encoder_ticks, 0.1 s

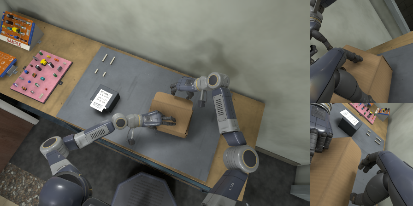R joints 13 83 -71 41 105 -77 -62, 621 -25 1062, 0 5 -100, 7 100 5, 57, tips 15 11 124, 23 82 125, 6 83 125, -10 40 66, -21 39 60. L joints 59 51 -100 98 104 -26 -54, 471 10 973, 21 -54 -82, -39 72 -57, 96, tips 15 10 124, 24 -100 126, 6 -105 125, -10 -40 66, -21 -39 60. Torso joints 644. Base. Camera 194 -28 1949, 36 12 -93, 32 -95 0
2195,2993,1244,2514,3248,1168,1344,57,15,11,124,23,82,125,6,83,125,-10,40,66,-21,39,60,2723,2631,912,3158,3231,1748,1429,96,15,10,124,24,-100,126,6,-105,125,-10,-40,66,-21,-39,60,644,0,0,2048

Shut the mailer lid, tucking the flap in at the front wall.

2185,2966,1242,2519,3232,1194,1343,57,15,10,124,23,82,125,6,83,125,-10,40,66,-21,39,60,2722,2633,911,3157,3228,1751,1435,96,15,11,123,24,-105,124,5,-105,126,-10,-40,66,-22,-39,59,644,0,0,2048
